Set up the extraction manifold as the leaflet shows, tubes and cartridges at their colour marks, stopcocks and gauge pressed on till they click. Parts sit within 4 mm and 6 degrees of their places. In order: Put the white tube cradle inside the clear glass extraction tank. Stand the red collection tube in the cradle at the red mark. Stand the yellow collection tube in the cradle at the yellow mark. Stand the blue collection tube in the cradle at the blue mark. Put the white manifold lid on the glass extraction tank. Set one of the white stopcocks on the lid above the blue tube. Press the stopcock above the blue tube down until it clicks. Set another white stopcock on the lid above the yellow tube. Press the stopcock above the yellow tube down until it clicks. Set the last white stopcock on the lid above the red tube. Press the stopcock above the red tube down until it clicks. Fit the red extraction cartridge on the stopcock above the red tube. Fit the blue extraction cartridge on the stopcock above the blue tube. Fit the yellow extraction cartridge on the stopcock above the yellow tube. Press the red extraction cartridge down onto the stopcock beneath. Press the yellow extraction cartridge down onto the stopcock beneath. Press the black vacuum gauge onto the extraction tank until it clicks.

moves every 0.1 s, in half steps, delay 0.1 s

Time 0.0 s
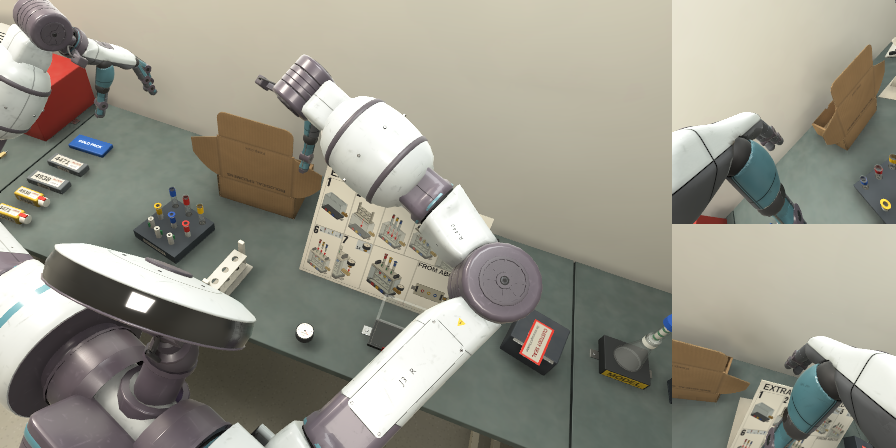C549 R512671451500600501561499579119t521486652i530630654m506630655e575644349 L389684497500600501439501421119t521514652i530370654m506370654e315708420

hold
Ri499500500m500498500
Ri497500500m500476498
Ri494500500m501446482
Ri493500499m502432454
Rm502450448
Rm502477461
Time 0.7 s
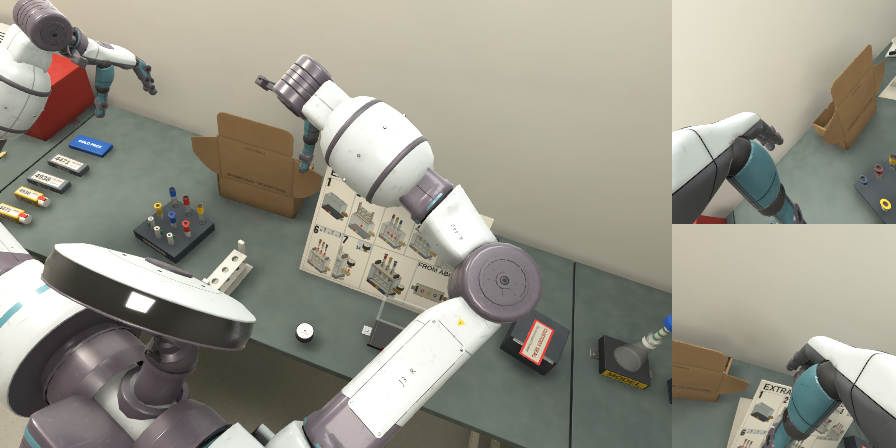C549 R512671451500600501561499579090t521486652i523627654m507566625e575644349 L389684497500600501439501421119t521513652i530370654m506370654e315708420

hold
Rm501498492
Ri499499500m500500494
R492508497500496500500t500503501i499496500
R483520494500490500500t500507501i499493500m500500498
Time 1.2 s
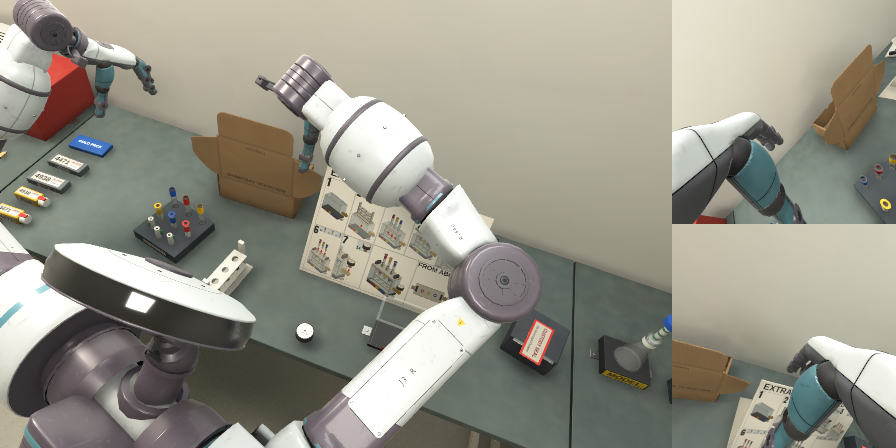C549 R512671451500600501561499579082t521486652i522623655m509555594e575644349 L389684497500600501439501421119t521513652i530370654m506370654e315708420

R472530492500482500500t500510501i500493499
R466536490500474500500t500511501i500493499
R463540488500468500500t500510500i500493499
R461540487502466501500t500511500i500492500
R464538486502464501500t500511500i500490500e520532491
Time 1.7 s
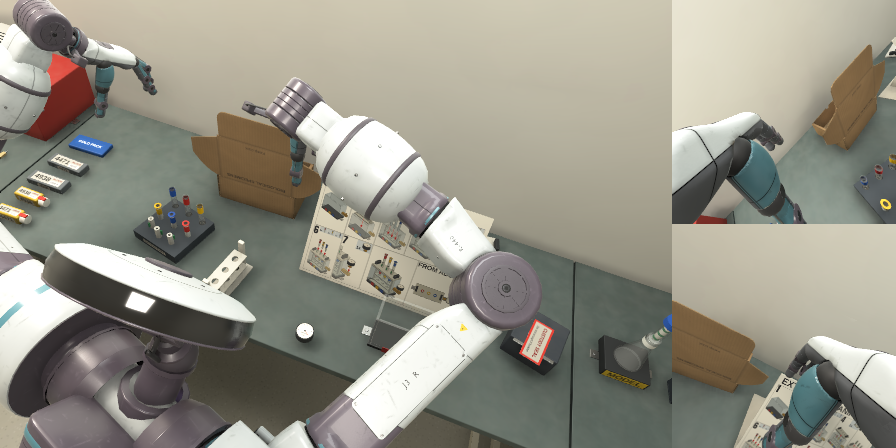C549 R503680448501600501542499591061t522501653i521611655m509554593e577650350 L389684497500600501439501421119t521513652i530370654m506370654e315708420

R467536488502464501500t500511500i500489500e517530492
R469536489502464501500t500511500i500489500e515534495
R470536491502464501500t500510500i501489500
R472532492501464503500t500510500i501489500
R473532490499464502500t500509500i501489500
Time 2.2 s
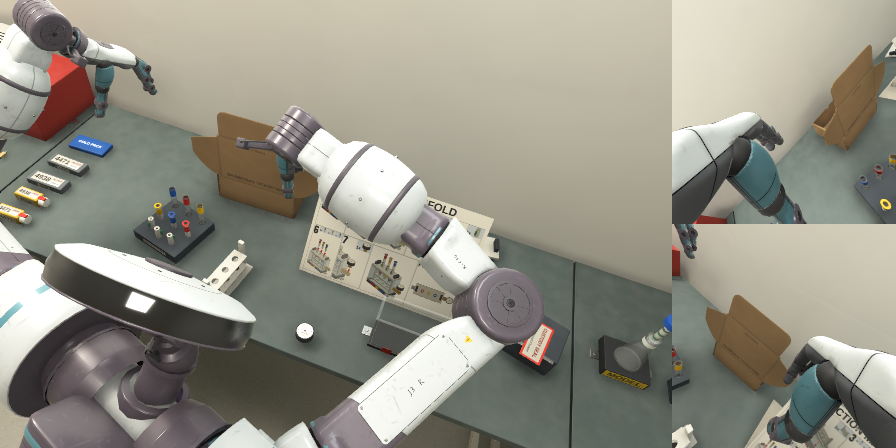C549 R494690445501600503509497600037t522517653i522594655m509554593e582659349 L389684497500600501439501421119t521514652i530370654m506370654e315708420

R473532490500464500500t500510500i500495500
R472532492502464501500t500510500i500495500
R472532492501464503500t500499500i500499500e507536500
R473532490501464503500t501508498i502487498m500500498e508536498
R473532490502464501500t500501500i500498500m499500500e507538500
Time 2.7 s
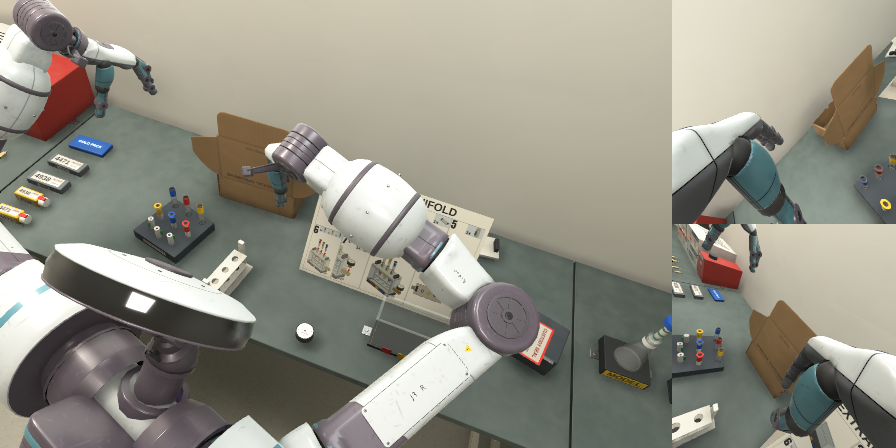C549 R487698443500600503475497597022t522527654i523586655m509554593e584669349 L389684497500600501439501421119t521514652i530370654m506370654e315708420

R472532492501464503500t500505500i500499500m500500501e502536504
R470530491501464503500t499500500i499501500m500500501e501540506
R470532491500466500500t501514497i502486497m500500498e495538511
R469534489500466500500t500501500i500501500m500500499e494540513
R468534491501464503500t500505500i500498500e491536513
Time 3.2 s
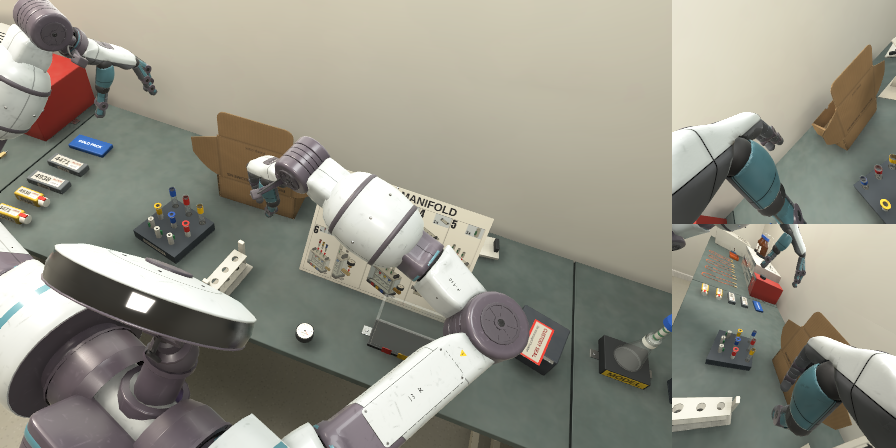C549 R478708440498600504441496581006t522538652i524574653m508554592e584681351 L389683497500600501439501421119t521514652i530370654m506370654e315708420

R466538490501464503500t499495502i499509502m500500501e490542515
R467536488501464503500i499505501m500500501e486540517
R465540487499466502500
R466542490500468500500
R472544492500474500500
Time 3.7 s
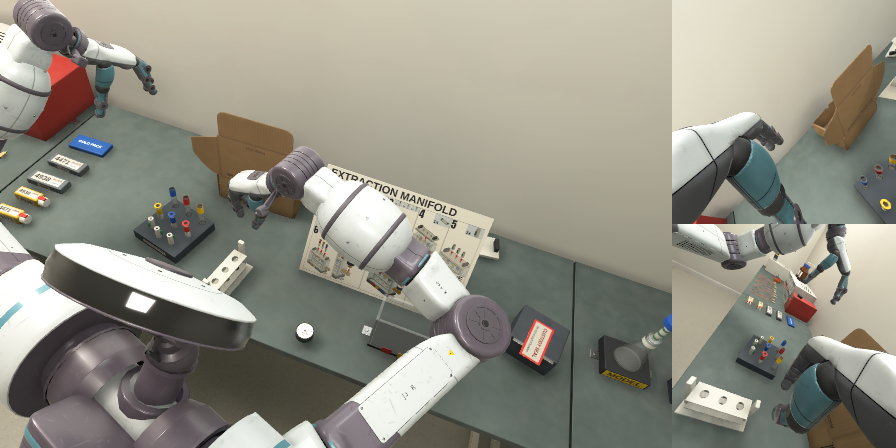C549 R469717437496600503420495560015t521534654i523583655m509554593e582690354 L389684497500600501439501421119t521513652i530370654m506370654e315708420

R480544494499478502500
R489540495499486502500
R497532498500494500500
R500520500
R500508500
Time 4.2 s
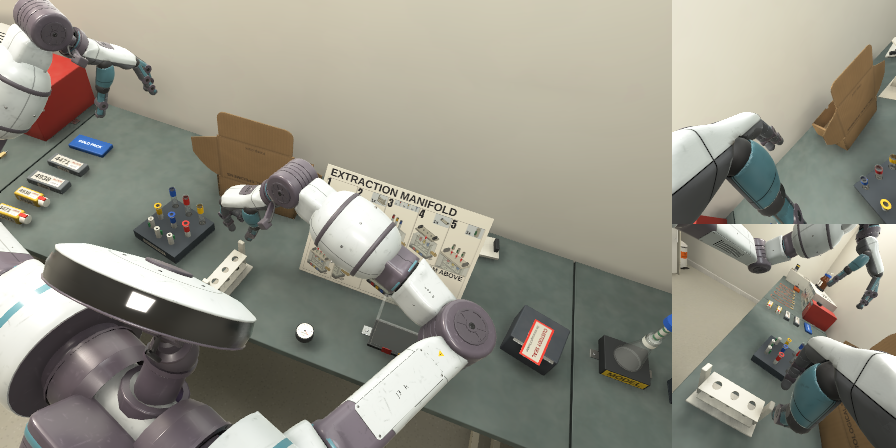C549 R466728436496600502412495548015t521533654i523583655m509554593e579699357 L389684497500600501439501421119t521513652i530370654m506370654e315708420

hold
hold
hold
R500514500
R498528499e503510495
R498534499
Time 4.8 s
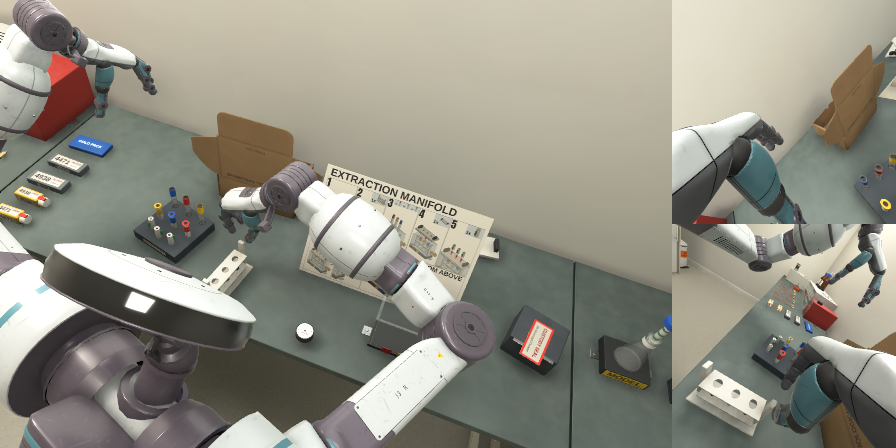C549 R465730436496600502412495548015t521533654i523583655m509554593e579700356 L389684497500600501439501421119t521514652i530370654m506370654e315708420

R498532499
R499528497
R500518500
R500510500
hold
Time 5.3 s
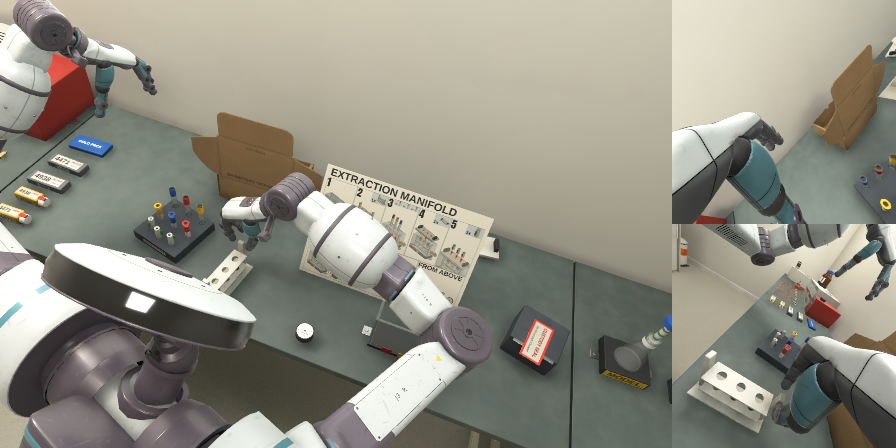C549 R465737436496600502412495548015t521533654i523583655m509554593e579704355 L389684497500600501439501421119t521514652i530370654m506370654e315708420

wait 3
Rt500506500i500497500
Rt500507500i501495500
Rt500507500
Rt500506499i501495500
Rt500506499i500495500
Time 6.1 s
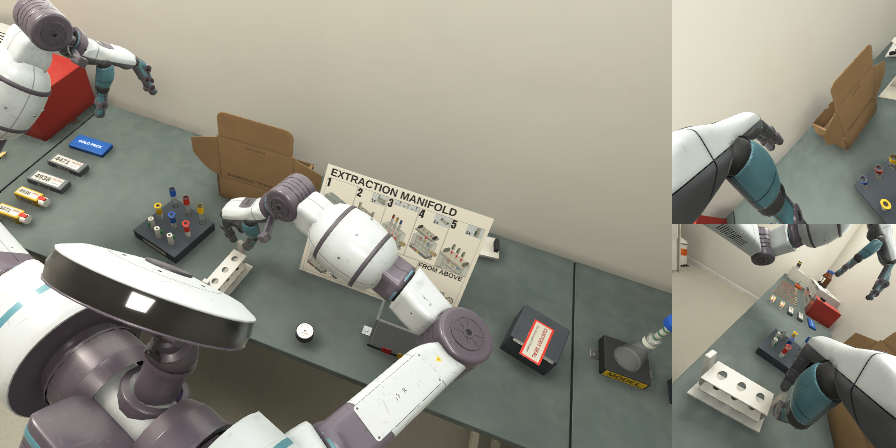C549 R465737436496600502412495548007t521539654i524579655m509554593e579704355 L389684497500600501439501421119t521514652i530370654m506370654e315708420

Rt500505500i500495500
Rt500499500i500499500
Rt501510496i502489496m500500498
Rt502522491i504478491m500499496
Rt503530487i505471487
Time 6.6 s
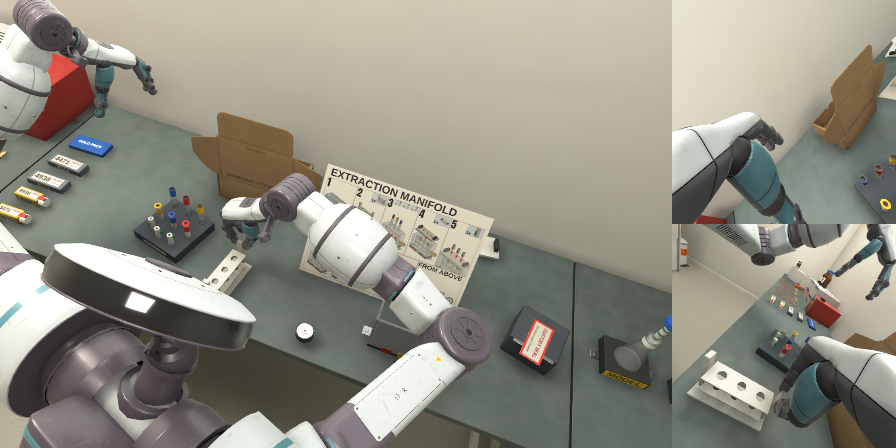C549 R465737436496600502412495548001t521543653i524574655m509554592e579704355 L389684497500600501439501421119t521513652i530370654m506370654e315708420

Rt503529488m500500496
Rm500500496
Rt506527490m500500496
Rt511525490i496474488m500500496
hold
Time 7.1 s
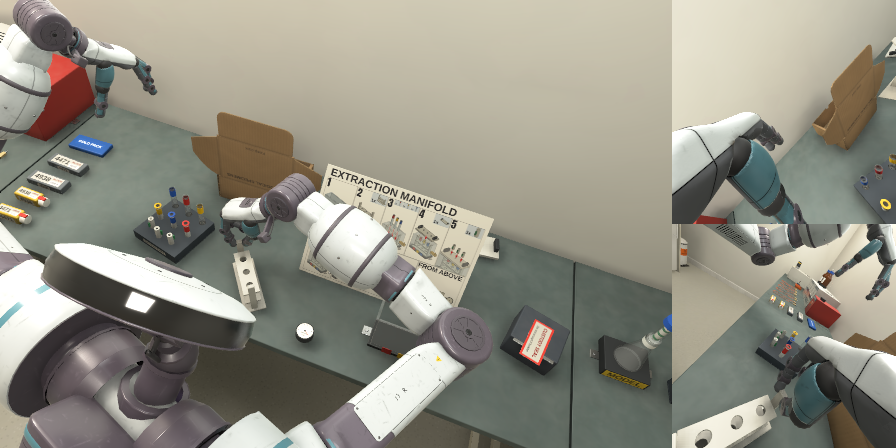C549 R465737436496600502412495548000t515548651i534571654m509554586e579704355 L389684497500600501439501421119t521514652i530370654m506370654e315708420

Rt515525490m500500496
hold
R500488500i505474489m500500496
R500470500
R510454495500502500500t507529488m500501498
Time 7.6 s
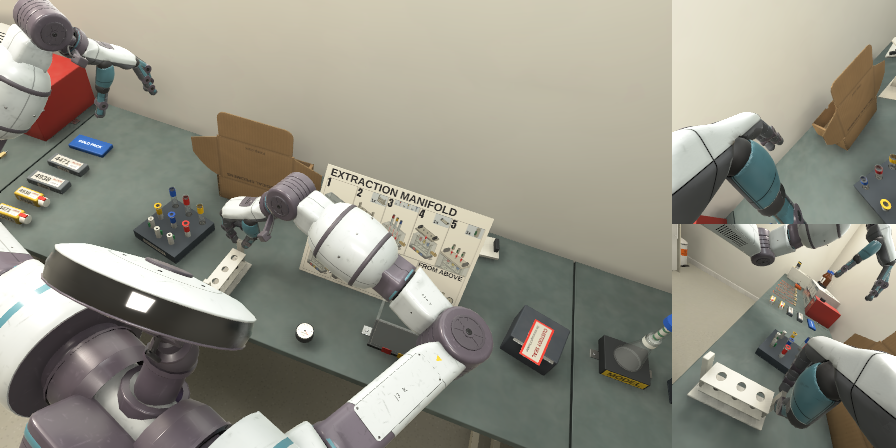C549 R465736436496600502412495548000t523544652i526573654m509554580e579704355 L389684497500600501439501421119t521514652i530370654m506370654e315708420

R530444486500508500500e524464477
R557444475500514500500i500472487m500502499e542462453
R578452464499520502500e554472430
R589462457499524502500e555478419
R594468458498526499500t508529488i503473488e553478413
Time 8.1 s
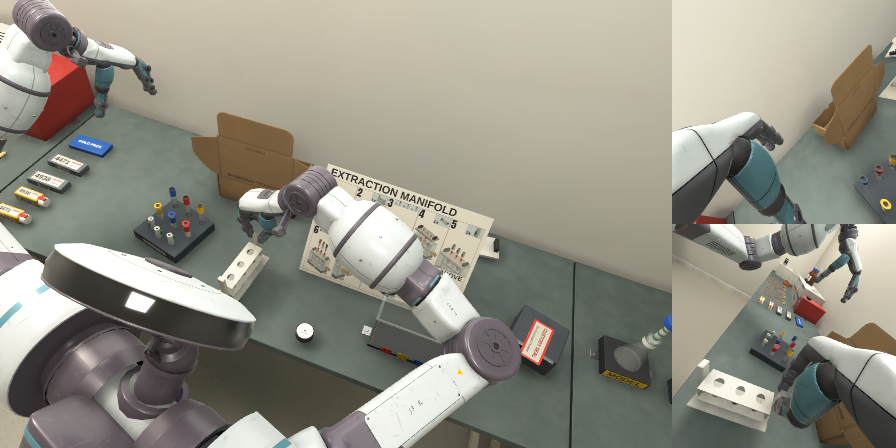C549 R479722429496600504419494558000t522544652i526573654m509556578e587696346 L389684497500600501439501421119t521514652i530370654m506370654e315708420

R594470458498530499500e552478408
R592472457498532499500e546478406
R592470457498532499500e542480405
R594470458497534501500t504529488i505474489e534478406
R591474458497536501500e530478405
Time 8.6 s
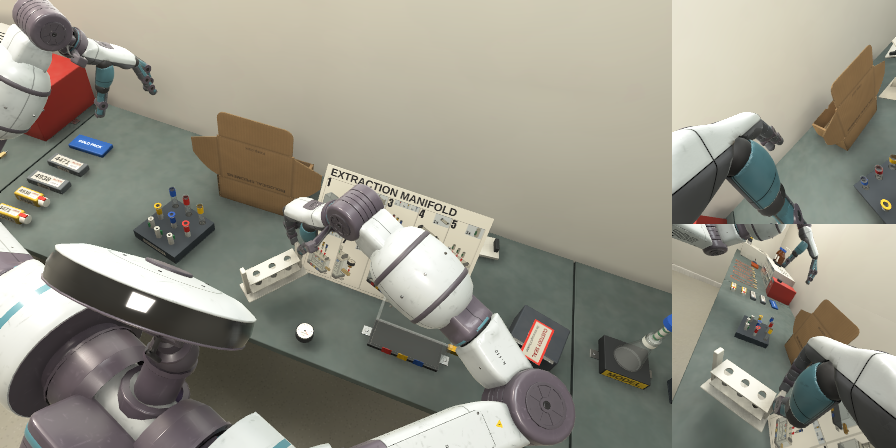C549 R504714418497600504439495579001t525544652i524574654m509556578e601690321 L389684497500600501439501421119t521514652i530370654m506370654e315708420

R590472460500536500500e523478408
R588474459498536499500i502472488e519480410
R588472459498536499500e515482414
R588470459498536499500e511482417
R588474459498536499500e507482419
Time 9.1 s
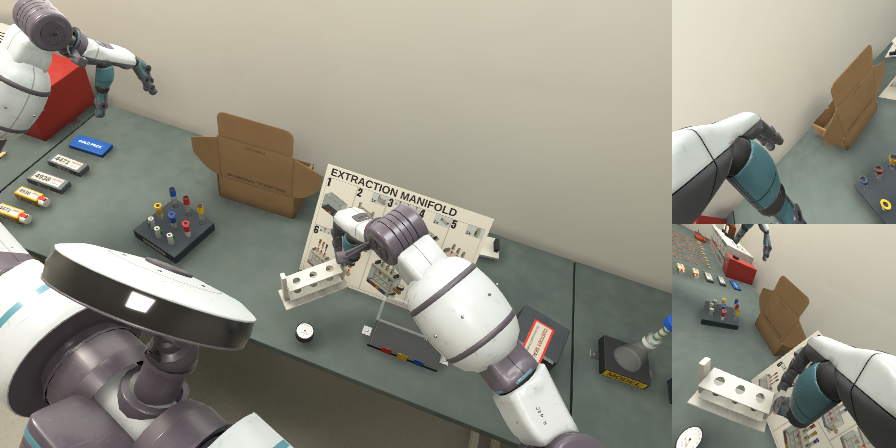C549 R529707407498600505470494595000t524544652i528574655m509556578e607685295 L389684497500600501439501421119t521514652i530370654m506370654e315708420

R590472460498536499500e504482419
R591474458498536499500e501484420
R592474457498534499500e499486421
R594476458498534499500
R594478458499532497500
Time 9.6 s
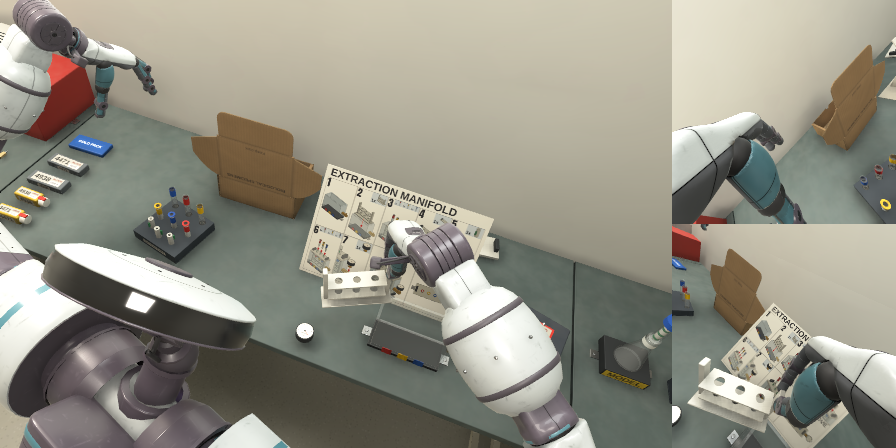C549 R554700396499600505503495600000t524544652i528574655m509556578e608681273 L389684497500600501439501421119t521514652i530370654m506370654e315708420

R595482456499530497500
R592486457500526500500
R584494461500522500500e488496440
R574500467498518499500
R561502472498514499500
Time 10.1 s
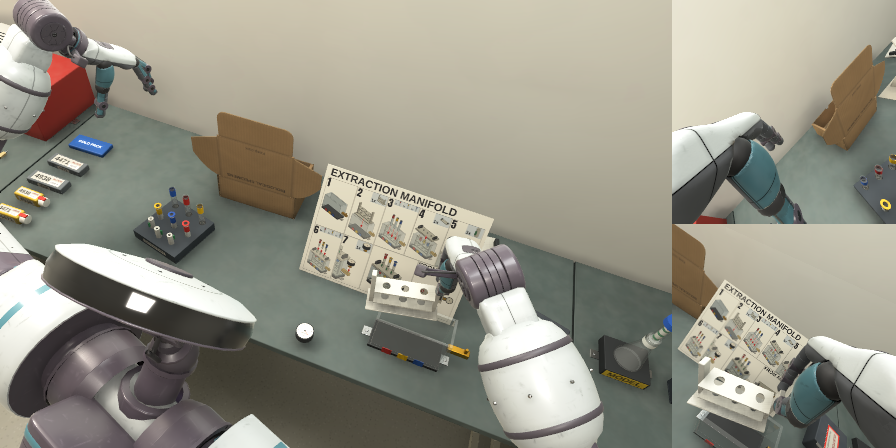C549 R579696385501600505527495596000t524544652i528574655m509556578e606681255 L389684497500600501439501421119t521513652i530370654m506370654e315708420

R546504480498508499500
R534504484500506500500
R521502490
R509500497501502498500
hold
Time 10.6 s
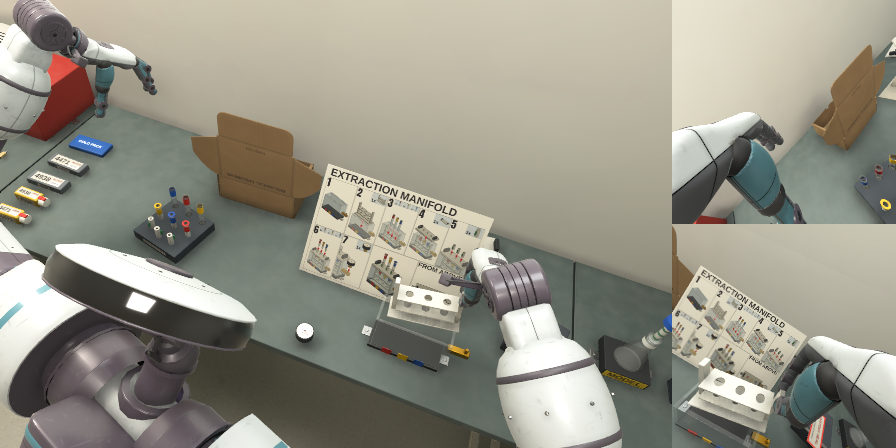C549 R589697380501600505534495594000t524544652i528574655m509556578e604682247 L389684497500600501439501421119t521514652i530370654m506370654e315708420

Rt507528489
hold
R498500499
hold
hold
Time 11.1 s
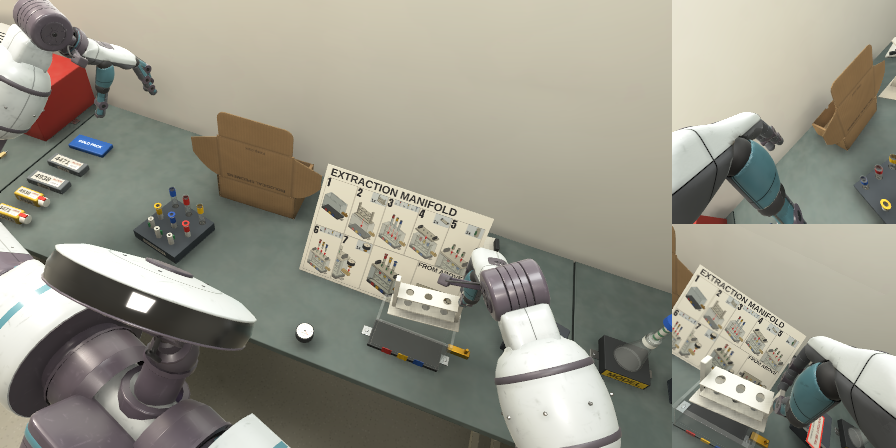C549 R589697380502600505534495594000t525544652i528574655m509556578e604682247 L389684497500600501439501421119t521513652i530370654m506370654e315708420

hold
R498500496499502502500
R495500492500504500500
R492500490502506501500
R492500490502506501500
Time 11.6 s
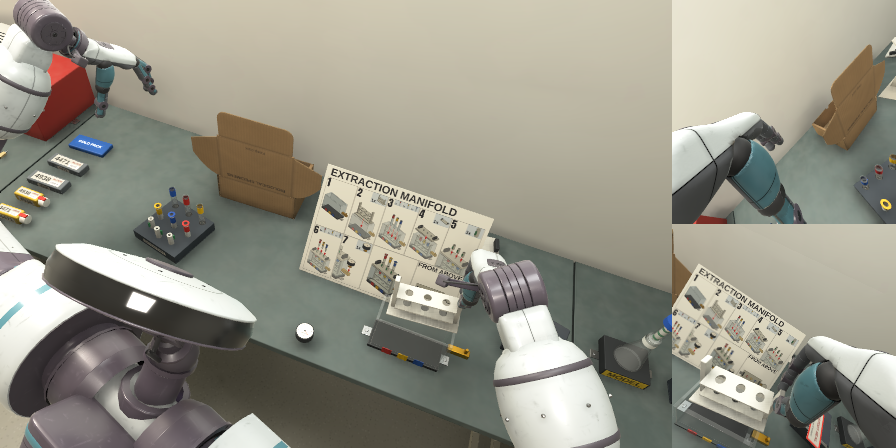C549 R588697379502600505536495593000t525544652i528574655m509556578e604682246 L389684497500600501439501421119t521513652i530370654m506370654e315708420

R494506491500504500500
R496510495500502500500
R498510499
R500508500
R500508500
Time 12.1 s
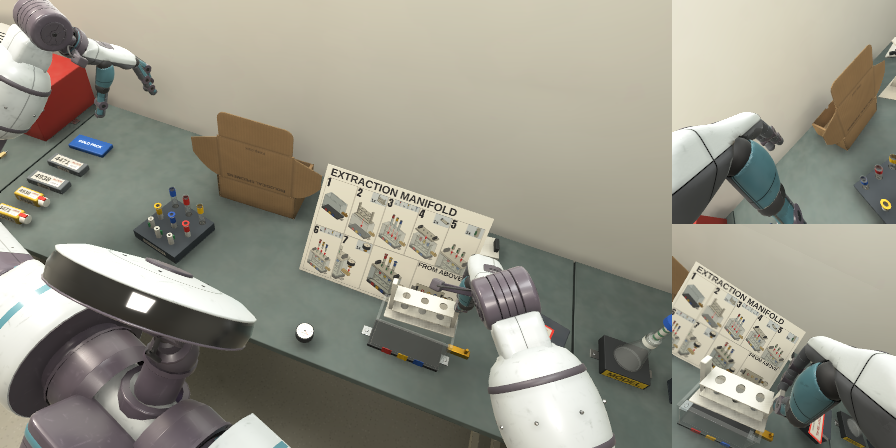C549 R587699378502600505538494592000t525544652i528574655m509556578e604683244 L389684497500600501439501421119t521513652i530370654m506370654e315708420

R500508500
R500512500
R498516499
R496516500
R493514503502500501500
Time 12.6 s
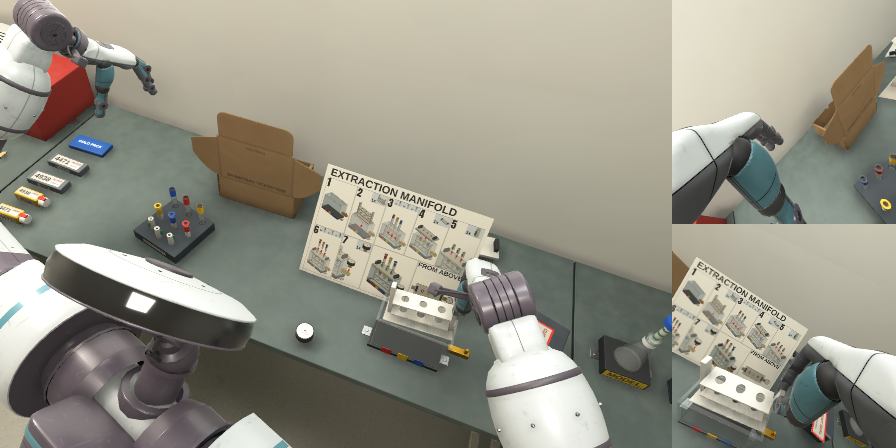C549 R587703378502600505538495592000t525544652i528574655m509556578e603684244 L389684497500600501439501421119t521514652i530370654m506370654e315708420

R496514502
R500518500501500503500
R501518498
R501518498502500504500
R503516499
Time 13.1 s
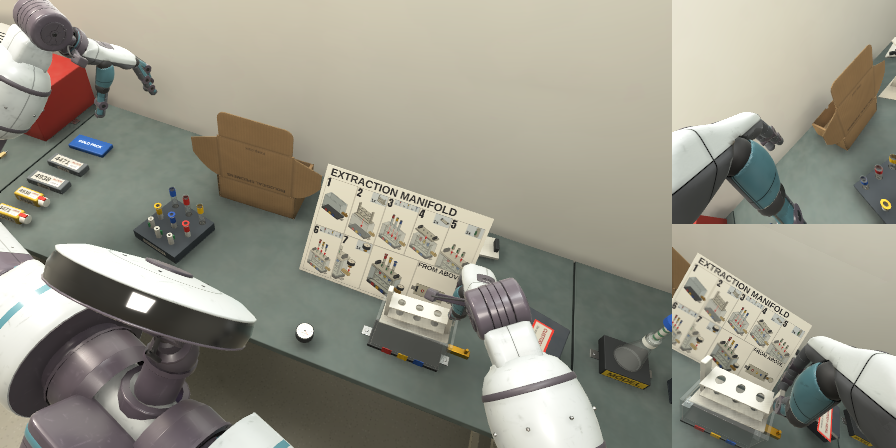C549 R586707378500600506538494592000t525544652i528574655m509556578e603685242 L389684497500600501439501421119t521514652i530370654m506370654e315708420

R503516499501500503500
hold
hold
hold
hold
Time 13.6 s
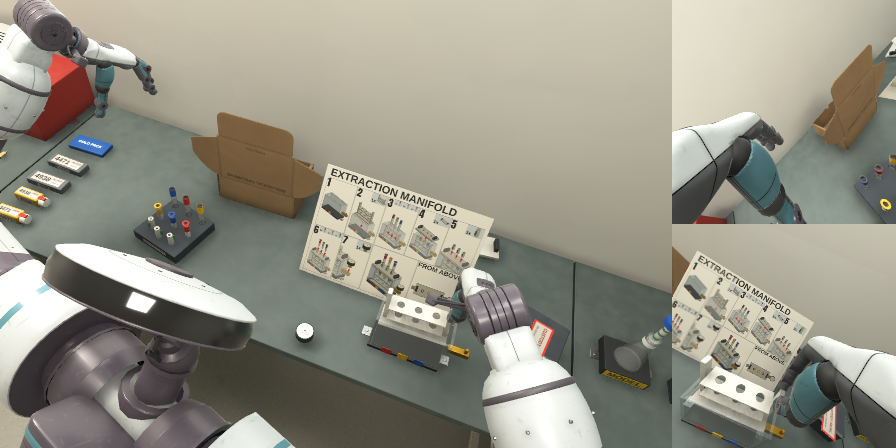C549 R586710378499600506538494592000t525544652i528574655m509556578e603686241 L389684497500600501439501421119t521514652i530370654m506370654e315708420

hold
R503520499501500503500e497496491
R504542498502500504500
R505558496502500504500
R505566496501500503500
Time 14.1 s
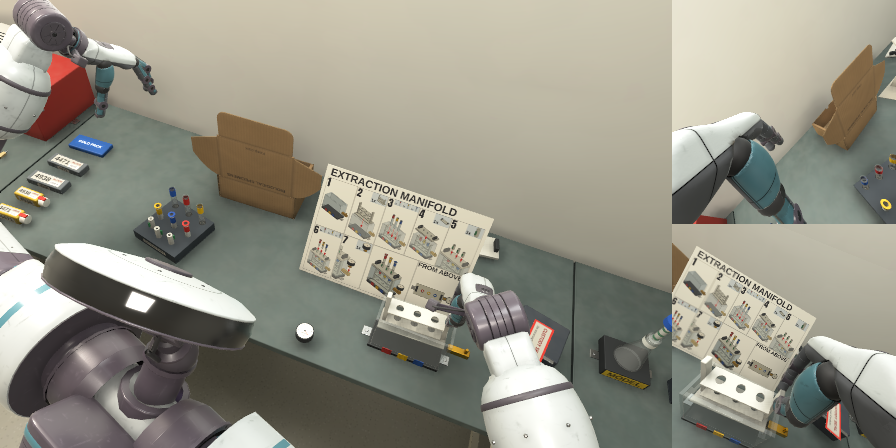C549 R587716378497600507539494592000t525544652i528574655m509556578e602686239 L389684497500600501439501421119t521513652i530370654m506370654e315708420

R503564499
R500556500
R498542499499500497500
R498528499
R497512501499500497500
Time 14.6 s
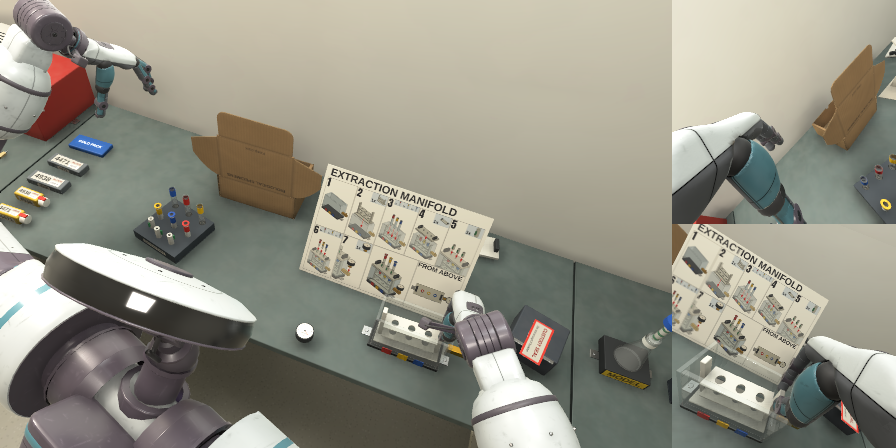C549 R587731377498600507538495592000t525544652i528574655m509556578e601691236 L389684497500600501439501421119t521514652i530370654m506370654e315708420

hold
Rt507527489i502471487
hold
hold
R501500498t504514496i503485495
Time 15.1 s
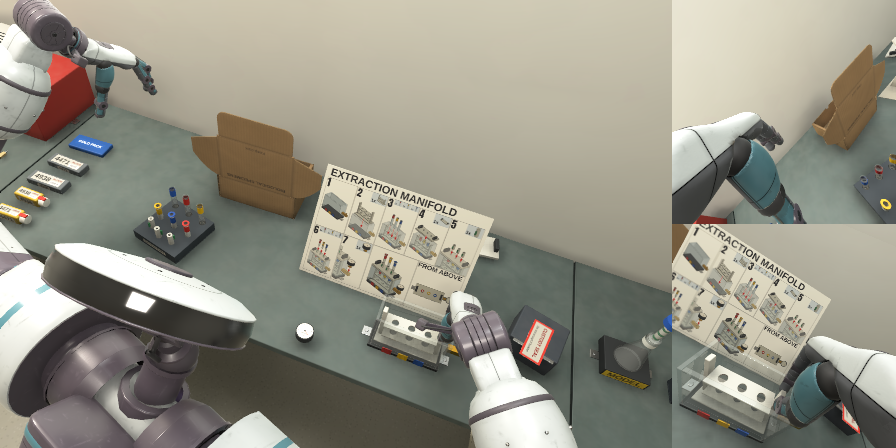C549 R587732378498600506538495592000t524545652i524574654m509556578e601691237 L389684497500600501439501421119t521513652i530370654m506370654e315708420

Rt501500500i502500500
Rt501500500i501501500
Rt501499500i501500500
Rt501498500i501500500
Rt501497500i501500500
Rt501494500i500503499
Rt501493500
Rt501492501i500504500
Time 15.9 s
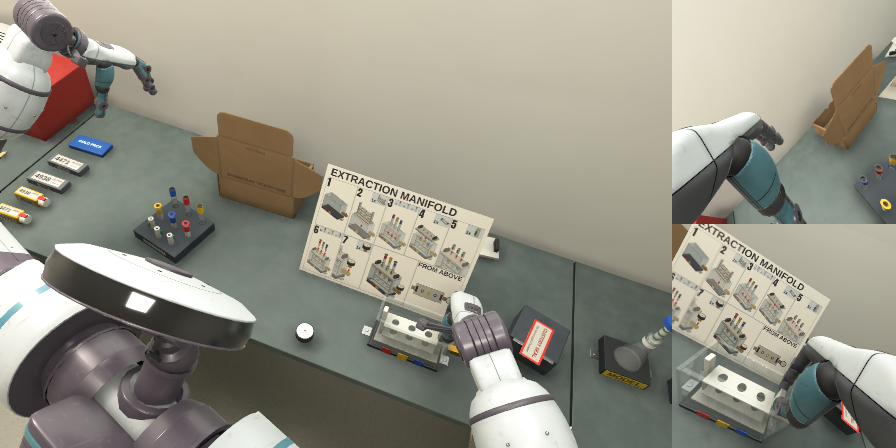C549 R587731378498600507539495592001t524545652i526576654m509556578e601691237 L389684497500600501439501421119t521513652i530370654m506370654e315708420

Rt501491501
Rt501491502i500505501
R500500500t500490502
R500498500t497490503i497505501m500498515
R499496497t497497501i497500500m500498513
R499494497t498503500i499495499m500499507
